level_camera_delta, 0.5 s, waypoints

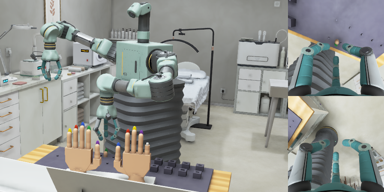R -482 348 1946, 1 100 0, -1 0 100, 39, tips 0 -28 146, 24 14 146, -24 14 147. L -148 541 1582, 1 100 0, -77 1 -64, 39, tips 0 28 146, 24 -13 146, -24 -14 146. Base. Camera 653, 1 22 98, 100 -4 0

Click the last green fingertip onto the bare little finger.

R500500500500500500500t500501500i500500500m500500500 L495544511500500501499t500500500i500500500m500500500 B500500500
